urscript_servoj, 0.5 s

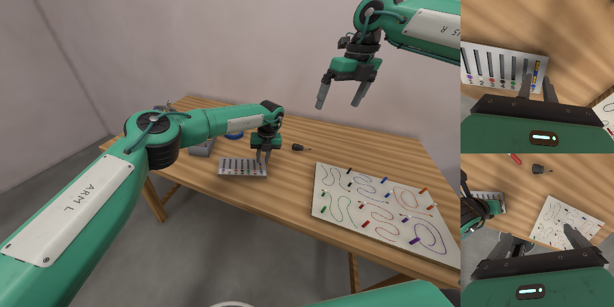R joints 138 57 -121 92 -65 100 -150, 559 -412 309, 0 0 -100, 0 -100 0, 110. L joints 97 -20 -107 47 -72 81 -128, 618 -228 54, -1 0 -100, -21 -98 1, 24. Torso joints 518. Camera 139 -17 518, 75 -12 -65, -16 -99 0
servoj([2.4148, 0.9949, -2.1084, 1.6057, -1.1382, 1.7539, -2.6116]) # right
rq_move(0) # right
servoj([1.6924, -0.3458, -1.8589, 0.8137, -1.2529, 1.4096, -2.2383]) # left
rq_move(200) # left
set_torso([0.518])

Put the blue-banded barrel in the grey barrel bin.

servoj([2.4142, 0.9944, -2.1083, 1.6048, -1.1380, 1.7538, -2.6121]) # right
servoj([1.6761, -0.3444, -1.8675, 0.8073, -1.2607, 1.3980, -2.2445]) # left
